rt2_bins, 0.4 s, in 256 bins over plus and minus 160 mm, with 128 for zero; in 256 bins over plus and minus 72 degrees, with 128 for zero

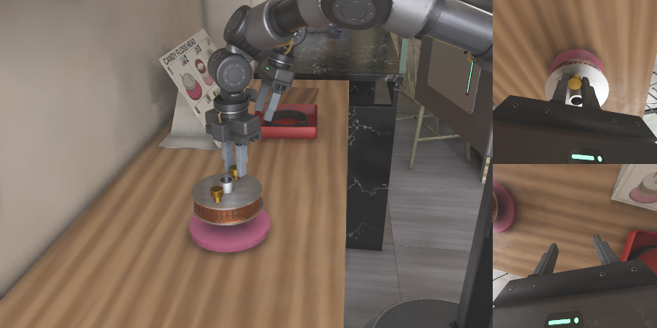R 527 -166 149, 34 7 -94, 20 -98 0, 66. L 613 86 122, 0 0 -100, -71 71 0, 24. Base. Camera 629 941 562, -4 -89 -45, -100 7 -5

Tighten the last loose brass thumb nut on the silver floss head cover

0 128 128 128 128 128 128 102 128 128 128 128 128 127 165 128 128 128
